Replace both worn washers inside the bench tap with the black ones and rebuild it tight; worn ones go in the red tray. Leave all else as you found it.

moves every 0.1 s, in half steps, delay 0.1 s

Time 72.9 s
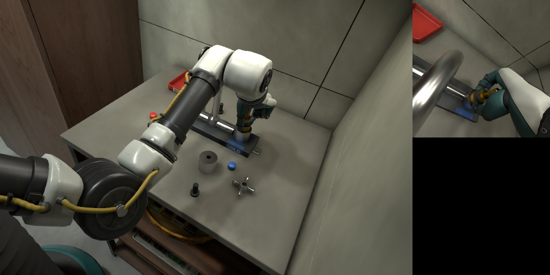C545 R536609372500600499548500587025t516528624i524568626m506568625r490543556l478541551e471584297

R496494498502408501500t500519494i498489497m499490496
R496494498502434501500t500507498i499496499m500496499
Rt500499500i500501500m500501500
R496494498500522500500t500497500i500503500m501503500
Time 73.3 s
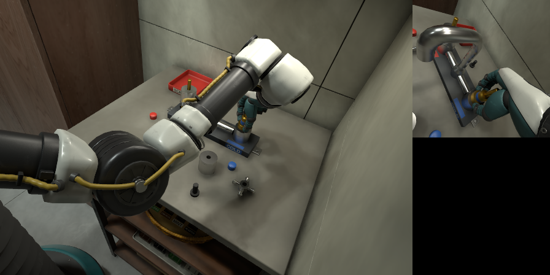C545 R536609372500600500490500600026t516527624i524568626m506568625r490543556l478541551e478572302

R496496498498564499500t500496500i500505500m500505500
R495496498500588500500
R494496499502594501500m500502500
R496496500500598500500t500498500i499500500m500499500r500499502l500499503
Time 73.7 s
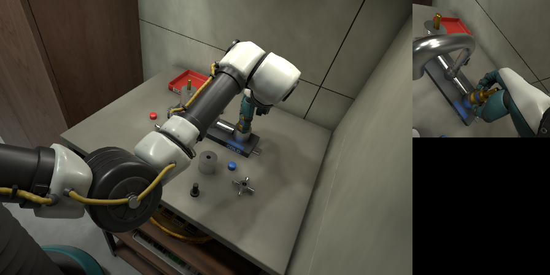C545 R536608372500600500524500597035t516523624i524573626m506573626r490543556l478541551e474579297

R497498503500600500500i500499500r500498506
R497498503500600500500t499499500i500499500r500499504l501497504
R497496503500598500500t499500500r501497504l501499504
R497496501498598499500r501498504
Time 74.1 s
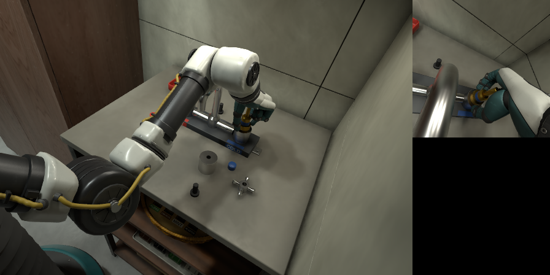C545 R536609372500600501581500559036t516521624i524573626m506572626r490541560l478540554e465587302

R496496500498600499500l500501503
R496496500498600499500r500500502l500500502
R497496501497598501500t500502500i500497500m500497500r499501502l500500502
R497496501497572501500t500505500i500494500m500494500
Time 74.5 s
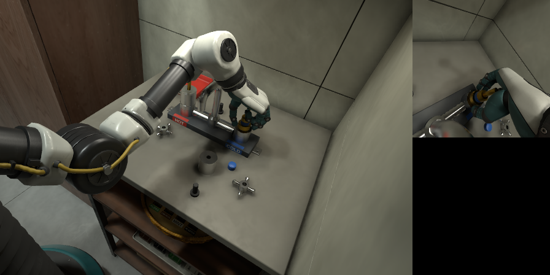C545 R536608372500600501600500493036t515521624i524572626m506572626r491539564l478540558e458584317

R496496500498538499500i500494500
R495498498500512500500t500504500i500495500m500495500
R496498498500502500500t501507499i499496499m500496498
R496496498500472500500t502517495i498491497m500491496r500501498l501500498
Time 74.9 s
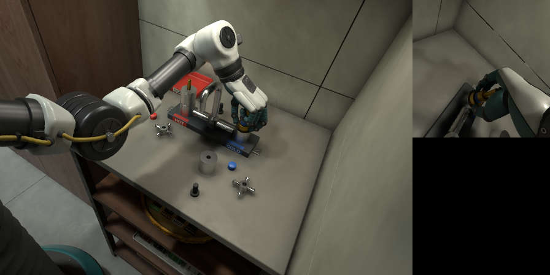C545 R536608372500600500592500460028t515524624i525568626m506568626r490540566l478540559e457577325

R496496498500434500500t503525492i498487496m499488495r500500497
R497496497500410500500t502522493i498488497m499489496l501500497
R497496497500402500500t501524492i498487496m500488495r500500497
R496496498500400500500t501525491i498485495m500488495r500500497l501500498
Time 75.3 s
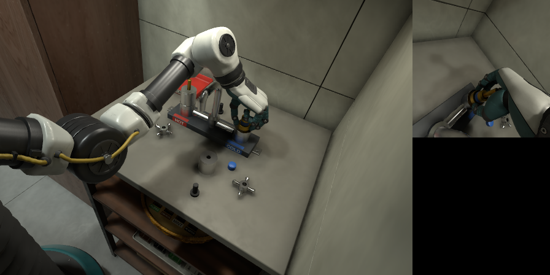C545 R536608372500600500600500496025t516527624i524567626m506566625r490540563l479540557e458584317

R496496498500400500500l500500498
R496496498500402500500r500500497l500500498
R496494498502400501500t500524492l500500498
R496494498502400501500
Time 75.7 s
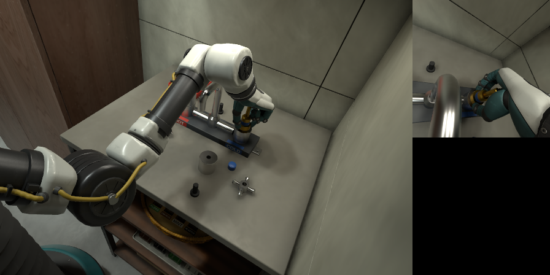C545 R536609372501600499579500562025t516527624i525567625m506567625r490540560l479540555e465587302

R496496498501402503500r500501498l500501498
R496496498499402502500
R497496497502404501500t502523492i497486496
R496494498502426501500t501511497i499493498m500494498
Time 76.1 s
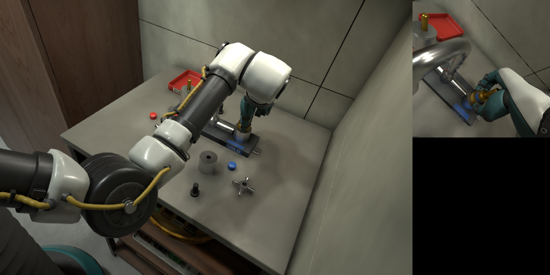C545 R536608372500600499520501598025t515527624i525567625m506567625r490541558l478541552e475579298

R496494498502460501500t501500500i500501500m500500501r500499501l500499501
R495496498499508502500t500498500i500502500m500502500
R495496496499554502500t500497500i500505500m500505500
R495496496500582500500t500497500
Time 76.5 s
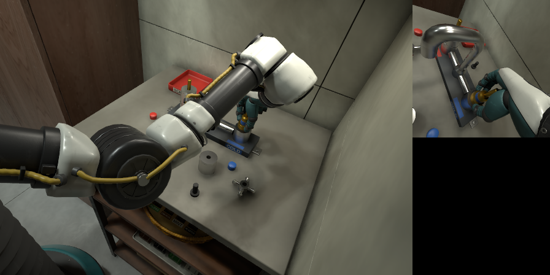C545 R536608372500600500491500600029t515525624i525569625m506568626r490540558l478540553e478572302

R496496498501594498500
R497496501500598500500
R497496503500598500500
R497498503500600500500
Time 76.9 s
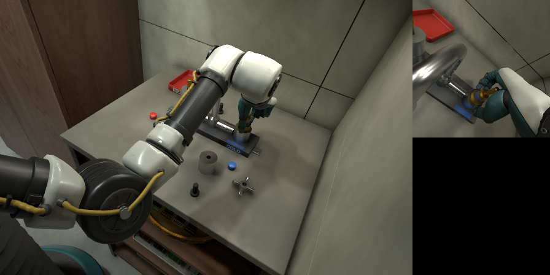C545 R536608372500600500551500586035t515522624i525573625m506572626r490540558l478540553e471584296

R497496503500600500500r500500502l501500502
R497496501498600499500l500500503
R498496499498600499500i499499500r500501504l500500503
R496498500498600499500m501500500r500500503l500500503
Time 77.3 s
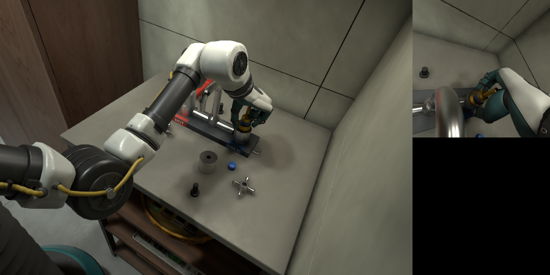C545 R536608372500600501594500533035t515522624i525572625m506572626r490540560l478540555e461587308

R496496500498600499500
R496494500497582501500t500504500i500495500m500495500r500500504l501499503
R497494501498548499500
R496496498498518499500i500495500m500494500
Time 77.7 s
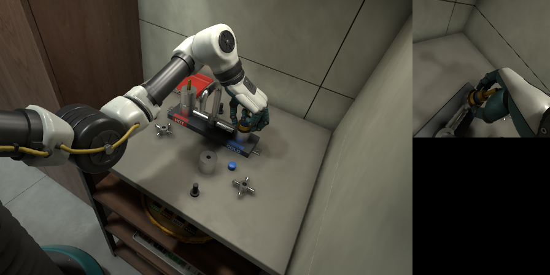C545 R536608372500600500595500468033t515523624i524571625m506571626r490540564l478539558e457579323

R496496498i500498500m500498499
Rt502513497i499494498m500494497r500501498l500501498
R496496498500500500500t503524493i498489497m500490496r500500497l501500497
R496496498t503527491i498487496m500488495l501500497
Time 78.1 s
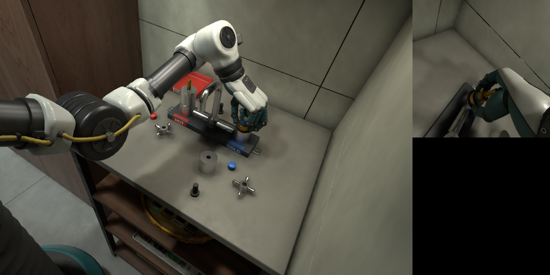C545 R536608372500600500592500460028t515525624i524568625m506567625r490540565l479539559e457577325

R496496498500496500500t503527491i498485496m500487495r500500497l501500497
R498496499500466500500m499487495r500500497
R498494499500428500500r500500497l500500498
R496494498500406500500r500500497l500500498
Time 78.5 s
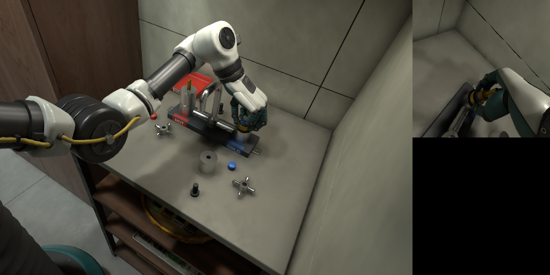C545 R536608372500600500595500468025t515527624i524567625m506566625r491540561l479539555e457579323

R497494497500400500500
R496496498502400501500r499501497l500501498
R496496498502402501500
R496494498500402500500
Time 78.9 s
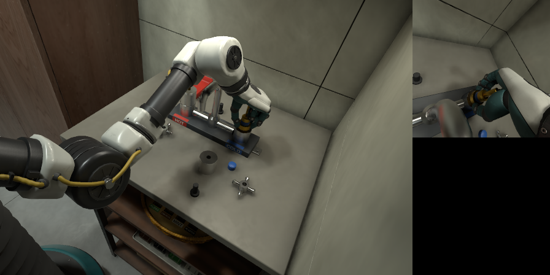C545 R536608372500600500594500535025t516527624i524567625m505566625r490540558l479540553e461587308

R496496498500402500500t501526491r500501499l500501499
R496496498502400501500
R496496498501400503500
R496496498499404502500r500502499l500501499
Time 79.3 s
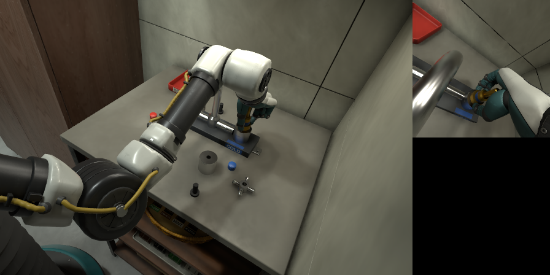C545 R536608372501600500549500587025t515527624i524568626m505566625r490541557l478541552e471584297

R496496498499406502500t501522493i498487496m500489496r500501499
R495494498502432501500t501510498i499494499m500495499
R495496498502468501500t500499500i500501500m500501500r500499501l500499501
R495496496500518500500t501498500i500503500m500503500r500499501
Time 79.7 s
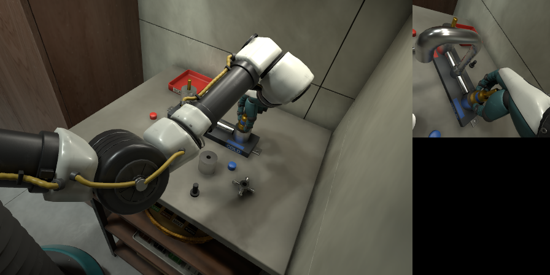C545 R536608372500600500490500600026t515526624i524567625m505566625r490542556l478542551e478572302

R495496496499560502500t500496500i500505500m500504500
R495496498500586500500
R496496500500596500500
R497498501500598500500m500500499
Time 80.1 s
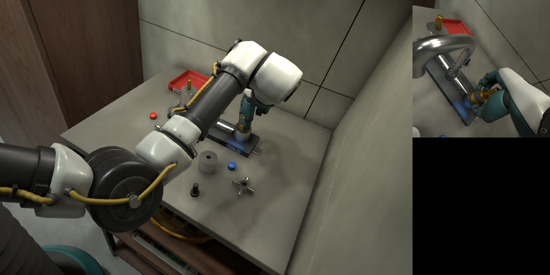C545 R536608372500600500522500598034t515523624i524572626m505572626r490541557l478541552e475579297

R497496503500600500500
R497496501500598500500r500500502l501500501
R497496501498600499500i500499500l501499504
R497496501498600499500m501501501r500499506l501499503
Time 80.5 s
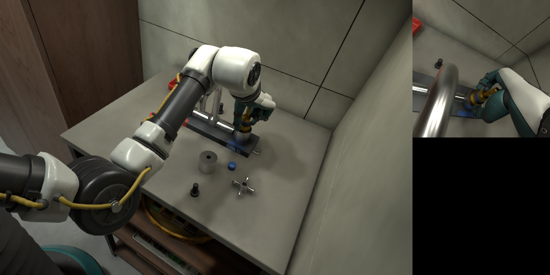C545 R536608372499600501579500561035t515522624i524573626m505571625r490541557l478541552e466587301

R495496502498600499500r500499504l501498503
R497496501498598499500l501498503
R497496501498598499500t500501500i500497500m500499500r500500504l500500504
R496496500498576499500t500504500i500494500m500495500
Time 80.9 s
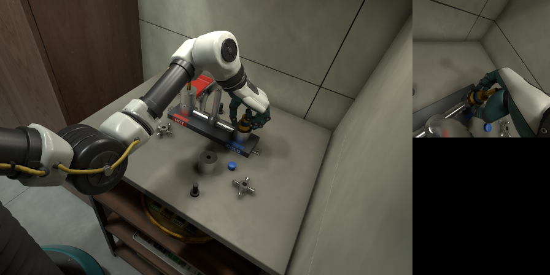C545 R536608372500600501600500496035t515522624i524572626m506572626r490540562l479539556e458584317

R496494500498542499500i499494500m500495500
Rt500504500i499495500m500495500l500500501
R497496497t501500500i499497499m500499499
R497496497500476500500t502511498i499492498m500494498r500500499l500500499
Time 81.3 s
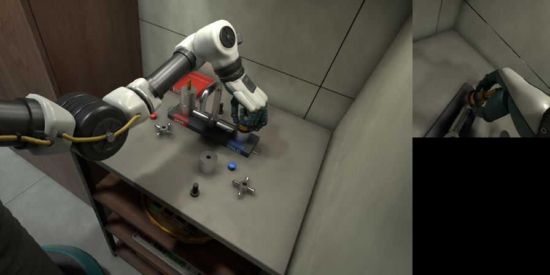C545 R536608373500600500592500460029t514524624i524568626m506568626r490540566l479539559e457577325

R496496498500438500500t502522493i498488496m500490496r500500497l501500497
R496494498500412500500t502528490i498485495m500488495
R496494498500404500500i498485495r500500497l501501497
R496494498500402500500t501527491i498483495m500487495r500500497
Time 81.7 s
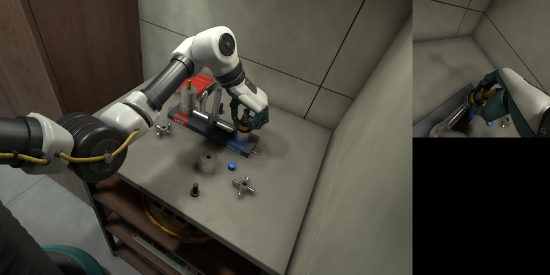C545 R536608372500600500600500495026t516527624i524567626m506567625r490540563l479539557e458584317

R496494498500400500500t501526491l500500498
R496494498500400500500r500500497l500500498
R496494498502400501500
R496494498502402501500r500501497l500501498
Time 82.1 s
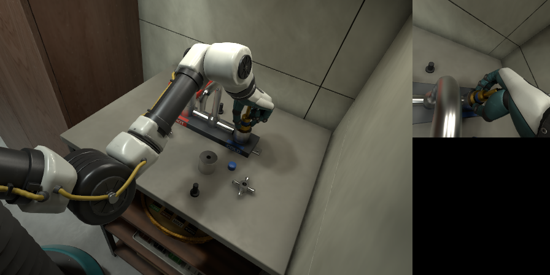C545 R536608372501600499580500561025t515527624i525567626m506567625r491540560l479540554e465587302

R497494497501400503500
R497494497501400503500
R497496497502404501500r499501498l500501498
R497494497502424501500t501514497i498492498m500493498r500500499l500500499
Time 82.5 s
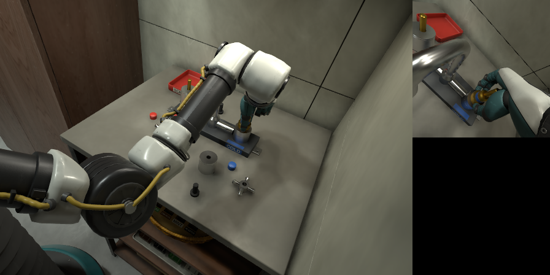C545 R536608372500600500522500598025t515527624i525567626m506567625r491541558l479541553e475579297

R496494498500456500500t500501500i500501500m500500501r500500501l500500501
R496496498499502502500t500498500i500502500m500502500
R495496496499552502500t500497500i500504500m500504500r500500501
R495496496500584500500t500497500i500504500m500504500
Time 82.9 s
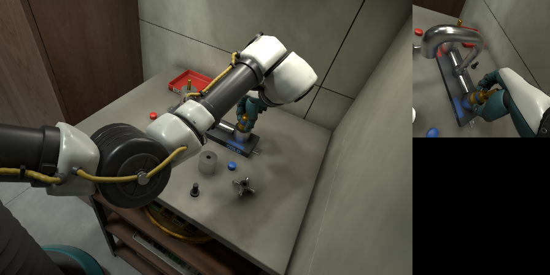C545 R536608372500600500490500599029t515525624i525568626m506569626r490541558l478541553e478572302

R495496498501596498500t500497500m500503500
R496496500500598500500m500501499
R497498503500600500500
R497496503500598500500m500499500
